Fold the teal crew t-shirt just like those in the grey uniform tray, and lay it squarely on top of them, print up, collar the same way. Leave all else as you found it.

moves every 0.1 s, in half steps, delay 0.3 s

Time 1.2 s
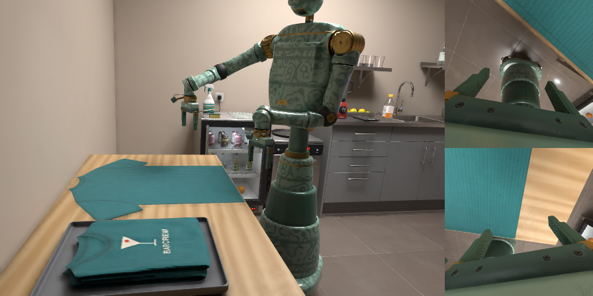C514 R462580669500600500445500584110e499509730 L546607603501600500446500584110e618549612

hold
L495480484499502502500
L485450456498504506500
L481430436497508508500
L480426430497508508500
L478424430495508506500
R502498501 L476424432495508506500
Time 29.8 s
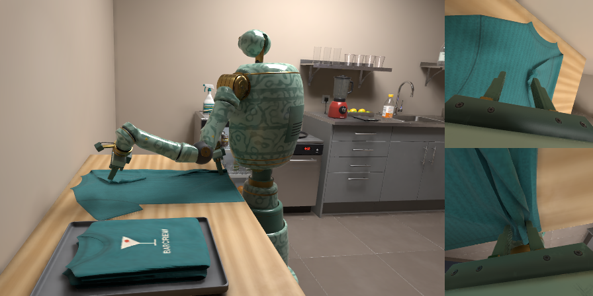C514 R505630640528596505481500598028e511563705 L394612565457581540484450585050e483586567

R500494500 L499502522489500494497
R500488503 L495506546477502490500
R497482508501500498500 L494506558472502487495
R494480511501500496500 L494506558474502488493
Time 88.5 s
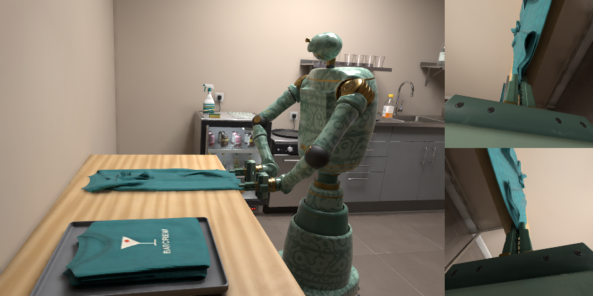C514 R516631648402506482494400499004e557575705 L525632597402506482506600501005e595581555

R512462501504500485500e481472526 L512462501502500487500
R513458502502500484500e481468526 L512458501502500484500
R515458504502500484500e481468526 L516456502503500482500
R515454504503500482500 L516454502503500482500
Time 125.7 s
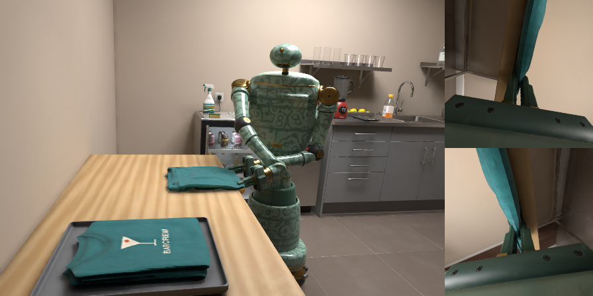C514 R524629597413526457527596504008e531574662 L515630650406514470486401498008e635610689

R497462500502500494500 L500464500
R497458500502500494500 L498458499
R497456500500500493500 L497454500
R498452499502502491500 L499452502
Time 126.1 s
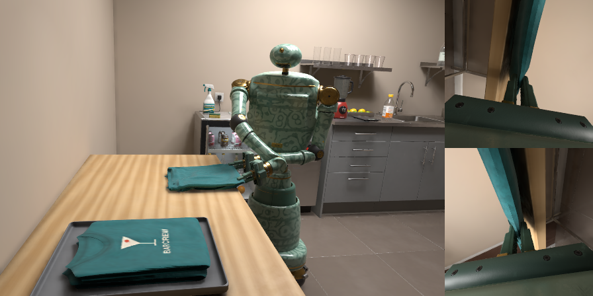C514 R524624597414529457530595505008e525570660 L515624650406514470486401498008e635610689

R497448500502502491500e467468490 L499450502
R498446499500500490500e467464490 L500446500e496500499
R500446500501500488500 L500444500e494498498
R497442500501502488500 L499442502e491498498
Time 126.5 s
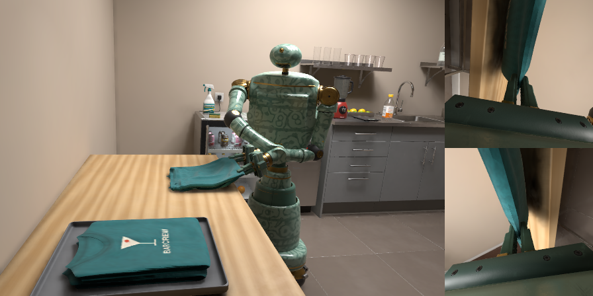C514 R524614597416535458536593506008e517565659 L515614650406514470486401498008e635610690

R499440502501502488500 L499440502e488498496
R498438499502500487500e476438489 L497438500e487498488
R498438499502500487500e481416486 L497436500e486496482
R500436500502500487500e484408488 L499436502e487496478
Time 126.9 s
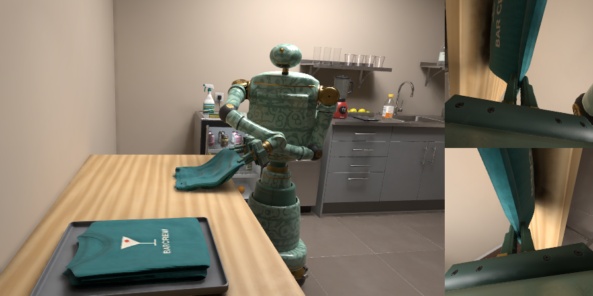C514 R523603597419542458543590507008e510558657 L514603650406514470486401498008e633610690

R499436502502500487500e485416494 L500436503e485494474
R497434500502502487500 L500436500e483492472
R498434499502502487500 L500434500e482490464
R500434500502500487500 L500434500e479490464
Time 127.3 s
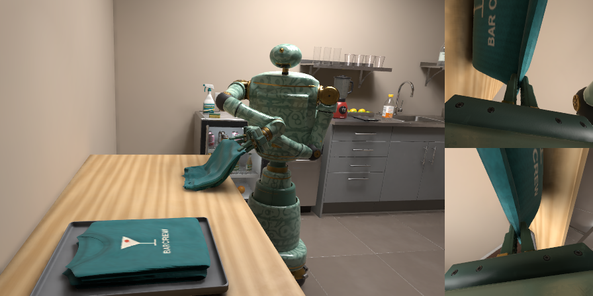C514 R523590597424550459552585509008e506543655 L514590650406514470486401498008e631609687

R500436500502500487500 L502434501e474490475
R500436500502500487500 L502434501e475486471
R501436498502500487500 L502436501e475482461
R502436497502500487500 L501438498e471482465
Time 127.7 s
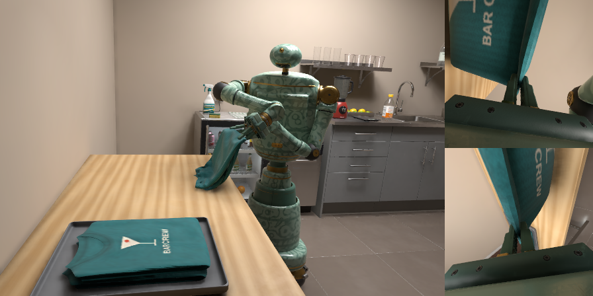C514 R523576597429558460560580510008e502531656 L514577650406514470486401498008e627607680

R501440498502502487500 L501440498e473480467
R501440498501500488500 L503440500e475476461
R504442498501500488500 L503440500e473478467
R504446498501500488500 L504446498e469480479
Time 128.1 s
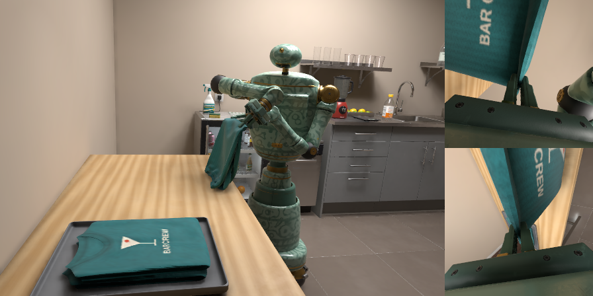C514 R523562597436566461568572512008e498521658 L514562649406514470486401498009e619603672

R501446498501500488500 L503448500e472476474
R501450498502500491500 L503450500e478472463
R503452500502500491500 L503452500e480472467
R504458498502500491500 L504456498e481472468
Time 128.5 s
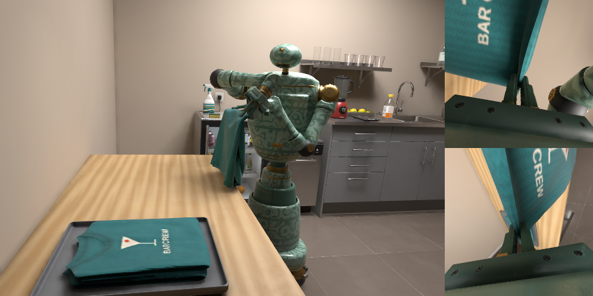C514 R524552596441571462573567512008e497517659 L515552649406514470486401498009e615599667

R501460498500500493500 L503460500e486470462
R503464500500500493500 L502464501e491468456
R503468500500500493500 L503468500e493472462
R503472500 L503472500e493476472
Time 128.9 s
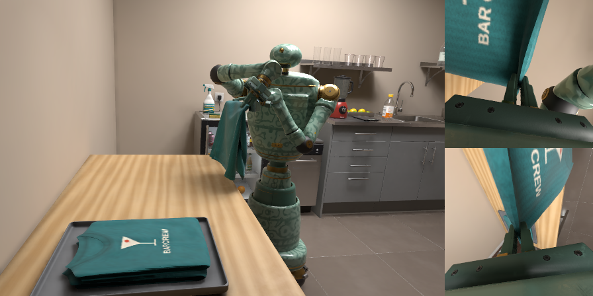C514 R524542596446576463578562513008e497512661 L515542649406514470486401498009e610594660

R501478498501500496500 L502478501e494484485
R501482498 L502482501e493490492
R502490501
L500496500
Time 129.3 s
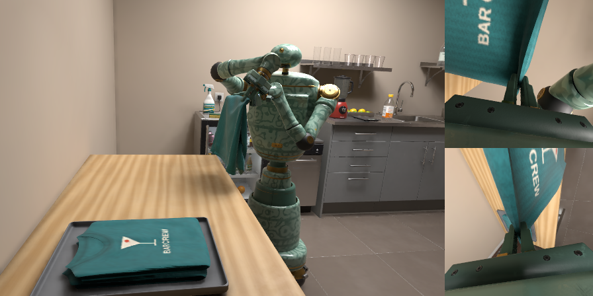C514 R524536596449578463580559514008e498508662 L516536648406514470486401498009e609588653

hold
hold
hold
hold
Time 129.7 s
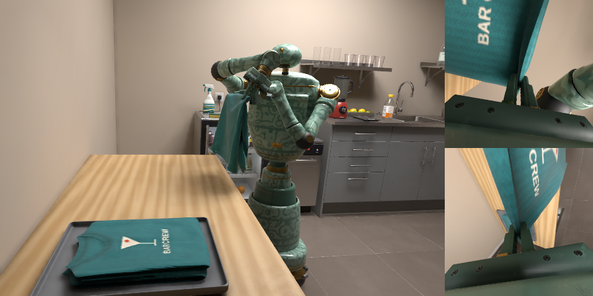C514 R525535595450579463581558514008e498507662 L516535648406514470486401498009e608586652

L500498503
hold
hold
hold
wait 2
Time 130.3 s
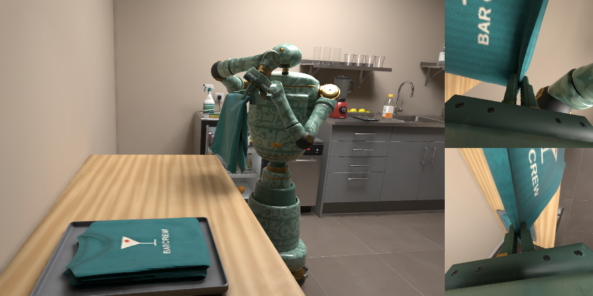C514 R525535595450579463581558514008e498507662 L516535648406514470486401498009e607586652

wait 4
R507498498501504488500 L514498501500502500500
R514498495503508480500 L527498498501506498500
R519498494504510475500 L534498498502508497500
R519498494502510474500 L534500498502510494500
R517498498502510471500 L536500499500510493500
R515498496502510471500 L536498499499510492500
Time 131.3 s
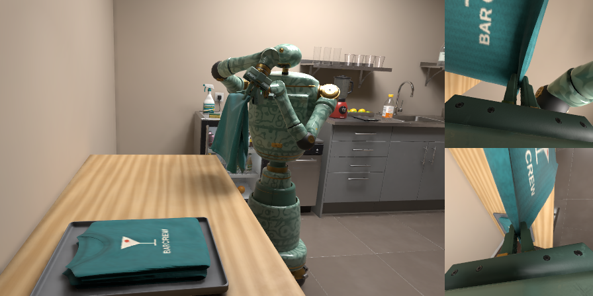C514 R526535595456583466586550512008e499507661 L519535648405515473485401498009e609587651

R515498496502512471500 L537498498500512490500
R515498496502514471500 L540498497501514488500
R514498495500516470500 L541500496500516487500
R511500496497516470500 L542500497498518486500
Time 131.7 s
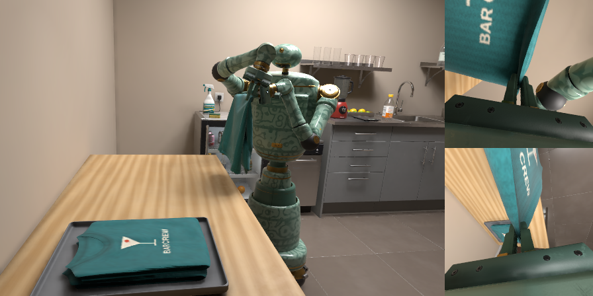C514 R530535594472591471595531506008e499508661 L527535647404520480479402499008e613586647

R511500496497518470500 L544500495499518484500
R510498497497520470500 L545500494499520482500
R508498499496522472500 L546500495497522480500
R506498499495522474500 L548500493497524478500
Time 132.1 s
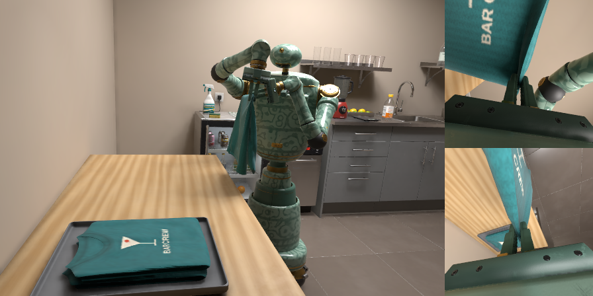C514 R532535593489596473599510494008e498509661 L535535646405529491470405502008e620582640

R503498500495524474500 L549500492495526476500
R500498500494526475500 L548500489495528476500
R499500502493528480500 L546500489494528475500e540446467
R495498504493528482500 L544498488491528476500e532444471
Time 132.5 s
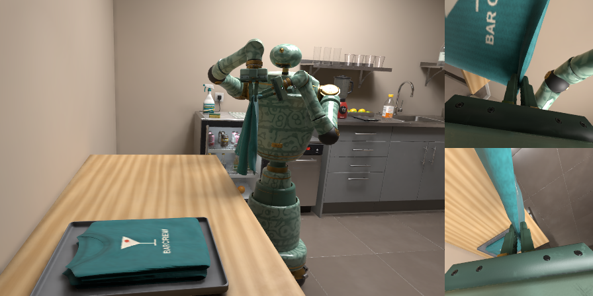C514 R534535592504596471597490479008e495512662 L545535645410543505458410509008e630574630

R492498507492528484500 L540498487489528474500e528440473
R491498508494528485500 L538500486488528473500e524438475
R490498510494528488500 L536500485485528474500e519438479
R490498510493528490500 L535500484484528475500e516438482
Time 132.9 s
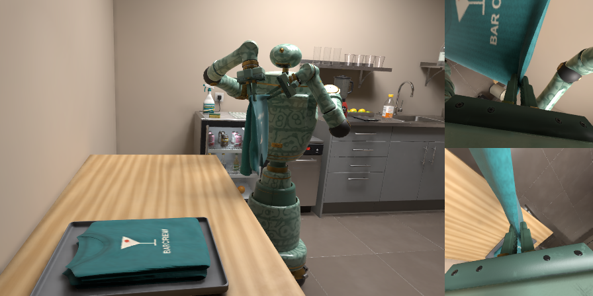C514 R533535593511593464587473459008e488514665 L556535641423560520445421526008e640560622

R492498511493528490500 L532498484484528475500e511438486
R490498513493528492500 L532498484484528475500e508440489
R489498514495528494500 L530498483481528476500
R491500516495528494500 L529500479479528479500
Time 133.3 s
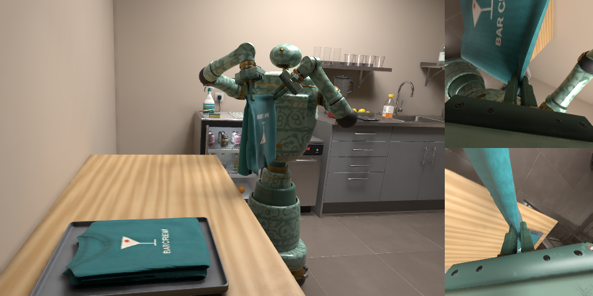C514 R531535594511590458576465446008e484515668 L562535638437574526439433543008e643551619

R491498516495528494500 L528500476477528480500
R491498516494528495500 L527500478477528480500e514438498
R492498517494528495500 L525498477479528481500e519430502
R494498518494528495500 L525498474478528483500e519432504
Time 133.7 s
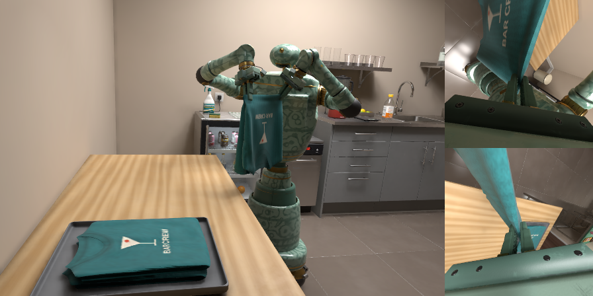C514 R529535597507588453562459433008e480514672 L568535634456586526441450563008e645539617

R495498516494528495500 L523498473476528485500e515438506
R495498516494528498500 L522500471475528486500e517446508
R497498518494528498500 L520498470476528489500e514454508
R500498517494530498500 L520498470476528489500e510466507
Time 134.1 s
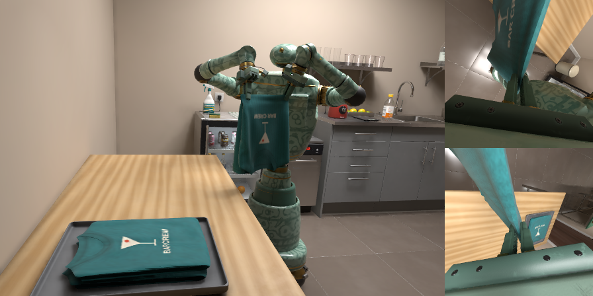C514 R527535600500585448546454424008e477512675 L573535628472594519451469581008e648526617

R500498517495530496500 L519498469476528492500e508474506
R500496517496528499500 L515498466475528493500e508476506
R501500518496526499500 L515500466476528495500e511480506
R504498518496528499500 L513498467476528495500e514484505
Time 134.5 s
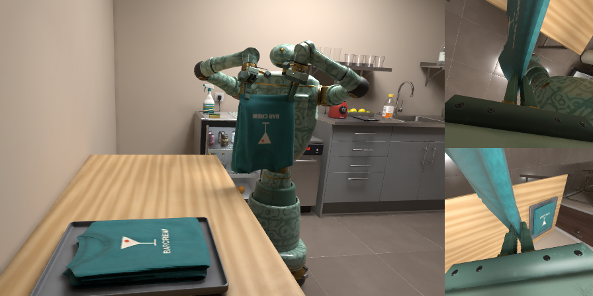C514 R527535603490583445528449418008e477508677 L577535622482598507467487593008e650516618

R504498518496528499500 L511498468478526496500e510492503
R505498516496526499500 L511498468477526497500e509498502
R505498514497526500500 L510498467478526499500
R506498515497526500500 L507498468477524500500
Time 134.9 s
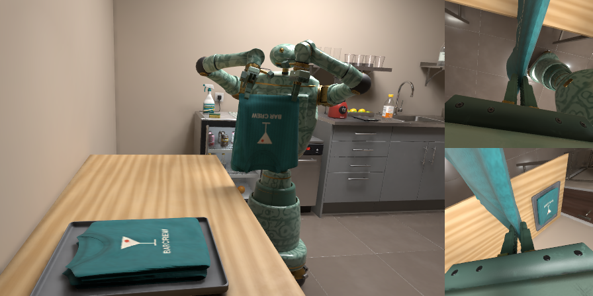C514 R527535607480581445511446416008e479503677 L580535614486599494486504599008e653512620

R508500516497524500500 L506500469479524501500e508520496
R508498513497524500500 L503498470479524501500e511512498
R508498513497524500500 L503498470482524501500
R508498513497524500500 L502498471483522502500
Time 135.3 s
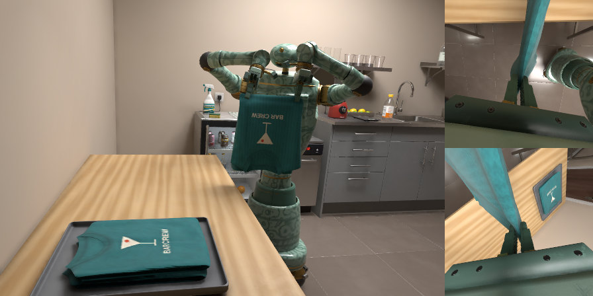C514 R528535610470580448496444417008e483497677 L582535607484597481504520598008e655514619

R509498512500522500500 L501498473483522502500
R508498509500520500500 L498498476485520504500
R505498506 L499498484490512503500
R502500504500504500500
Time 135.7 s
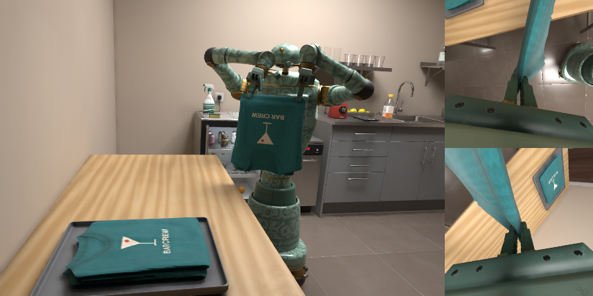C514 R530535612461579452482443420008e489491677 L582535601479594472520532593008e656518619

hold
hold
hold
hold
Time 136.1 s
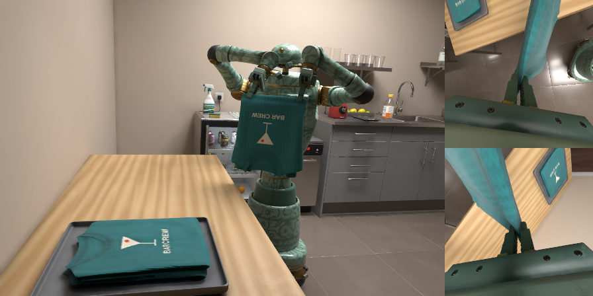C514 R531535613458579455476443421008e492488676 L582535598476592469526537589008e657523618

hold
hold
hold
hold
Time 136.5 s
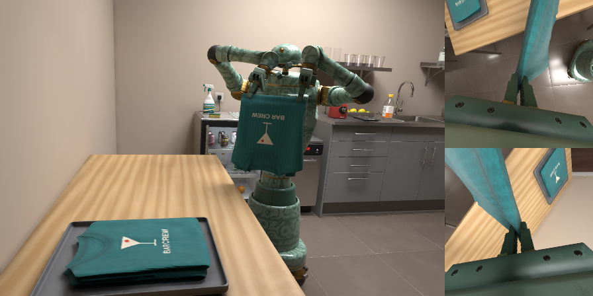C514 R531535613458579455476443421008e492488676 L582535598476592469526537589008e657523618

hold
hold
hold
hold
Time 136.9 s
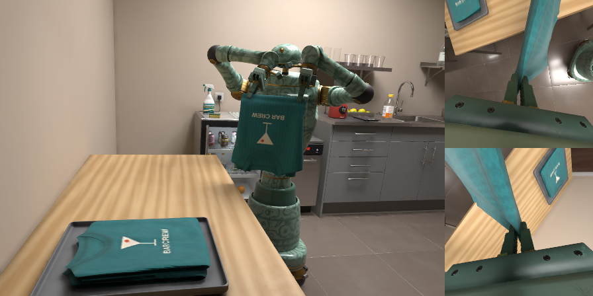C514 R531535613458579455476443421008e492488676 L582535598476592469526537589008e657523618

hold
hold
hold
hold
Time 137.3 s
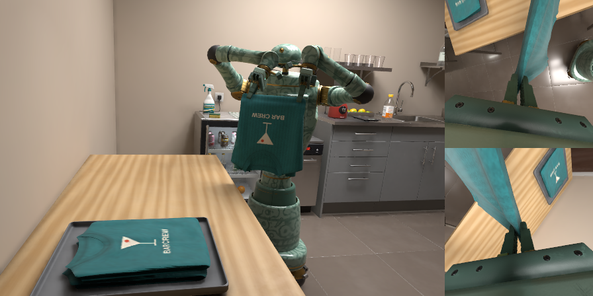C514 R531535613458579455476443421008e492488676 L582535598476592469526537589008e657523618

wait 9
B501501499
B502503498
B504504497
B505505496
B505506495
R499498502 B506507494
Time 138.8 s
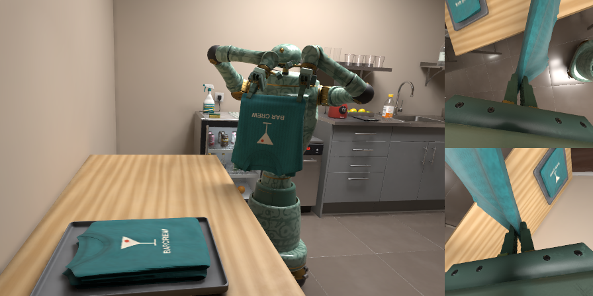C514 R531535613458579455476443422008e493488676 L582535598476592469526537589008e657523617

B507508493
B508509492
B509510491
B510511491
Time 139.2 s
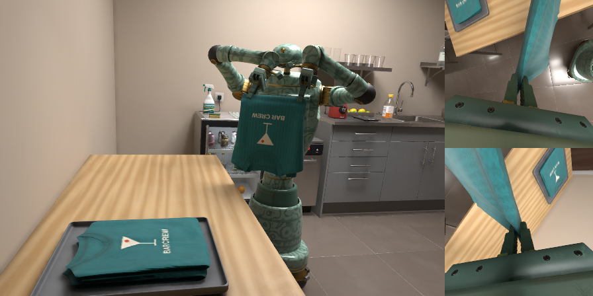C514 R531535611457579456475443422008e494488675 L582535595475592469528537589008e657523614

B511512490
B512513489
B513514488
B514515487
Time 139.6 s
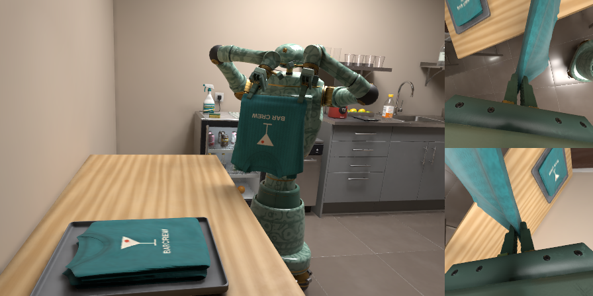C514 R531535607456579457473443423008e495488673 L581535590474592470530537588008e657523607

B515516486
B515517486
B516518485
B517519484
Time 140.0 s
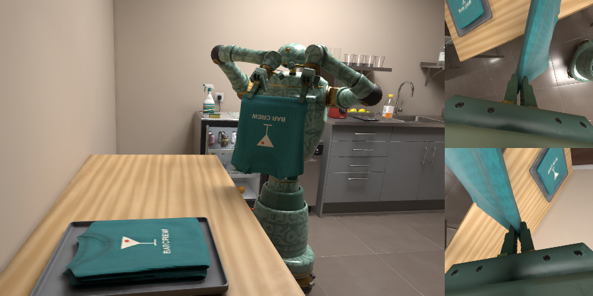C514 R530535602455579459470443424008e497488669 L580535584473592471533537587008e657523599

B518519483
B519520482
B520521482
B521522481
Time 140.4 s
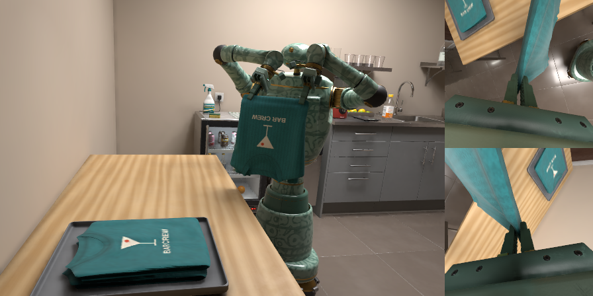C514 R530535597453579461467443425008e500488665 L579535576472592472537537585008e656523587

B521523481
B521524480
B522524479
B523524478
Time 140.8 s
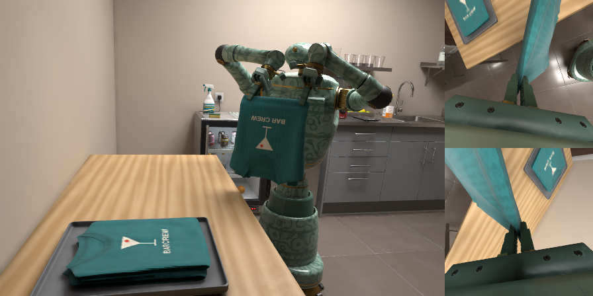C514 R529535590451579463463443427008e502488659 L577535566470592474541537583008e654523574

B524525478
B524526478
B525527477
B525527477
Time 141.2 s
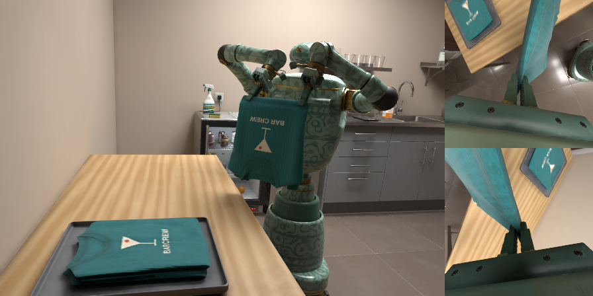C514 R527535582449579466458443429008e505488653 L574535555469592475546537580008e652523559

B526528476
B526528476
B527529475
B527529475
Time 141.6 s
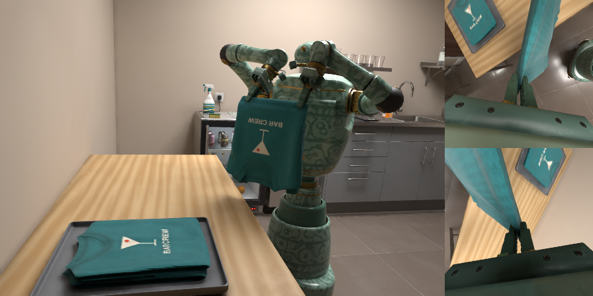C514 R525535573447579470454443432008e508488646 L570535544467592477552537577008e648523542

B528529475
B528530474
B528530474
B528530474
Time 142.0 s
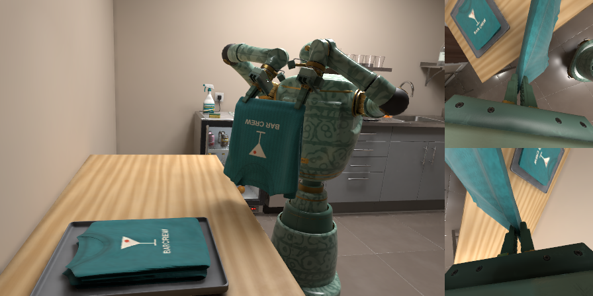C514 R523535564445579474449443436008e510488638 L565535531466592480557537573008e642523524

B529530474
B529531473
B529531473
B529531474
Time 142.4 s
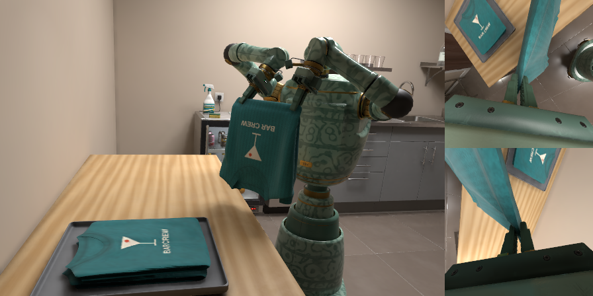C514 R519535555443579478444443440008e512488630 L558535519464592483562537569008e635523506

B529531474
B529531473
B529531473
B529531473
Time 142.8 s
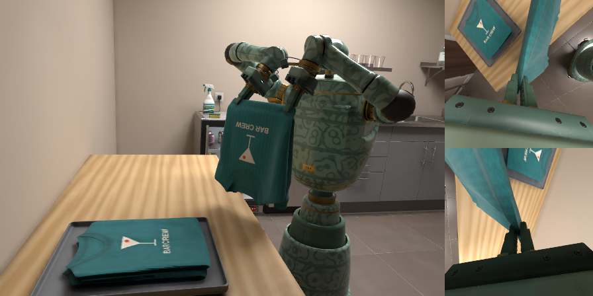C514 R514535546441579483440443444008e513488621 L551535507463592485568537564008e626523488

B529531473
B529531473
B529531474
B528530474
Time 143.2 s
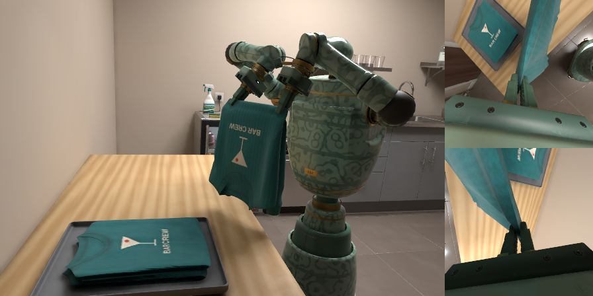C514 R509535537440579487436443449008e514488612 L542535496462592488572537558008e616523471

B528530474
B528530474
B528530474
B527529475
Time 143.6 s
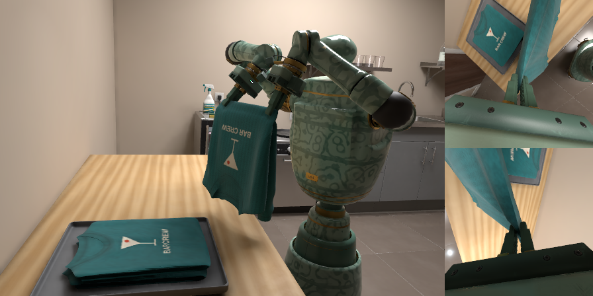C514 R503535529439579492432443454008e514488603 L533535485461592491577537552008e605523455

B527529475
B527529475
B527528475
B526528476
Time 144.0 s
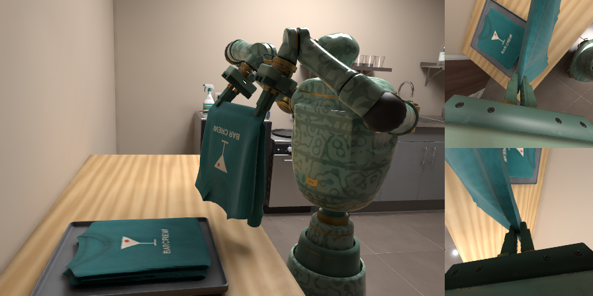C514 R497535521439579496429443459008e513488595 L524535475461592494580537547008e593523440

B525527477
B525527477
B524526478
B524526478
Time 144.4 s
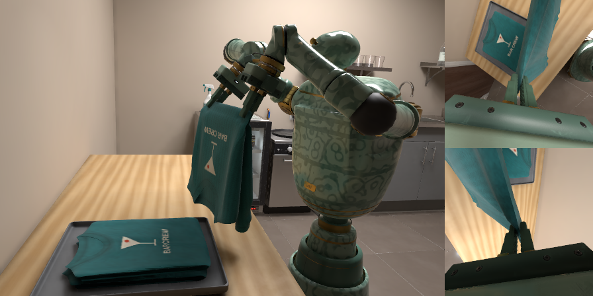C514 R490535515439579501426443465008e512488587 L514535467461592497583537541008e580523427

B523525479
B523524479
B522523480
B521523480
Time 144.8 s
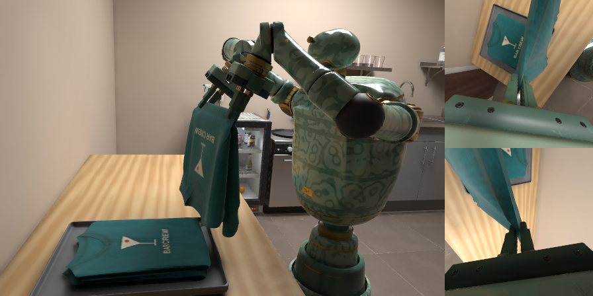C514 R484535509439579505424443470008e510488579 L504535460460592500586537535008e568523415

B520522481
B519521482
B519520483
B518520483
